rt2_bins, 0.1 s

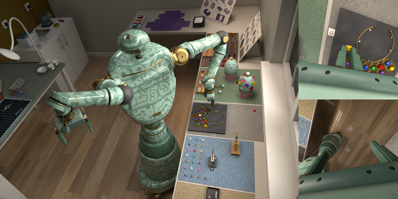R 362 -448 585, 0 0 -100, 0 -100 0, 110. L 122 442 68, 10 14 -98, 80 -60 -1, 12. Base. Camera 1184 -343 1397, -70 21 -68, 43 89 -16

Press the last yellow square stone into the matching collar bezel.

0 128 128 128 128 128 128 0 122 124 126 128 128 126 254 128 128 128
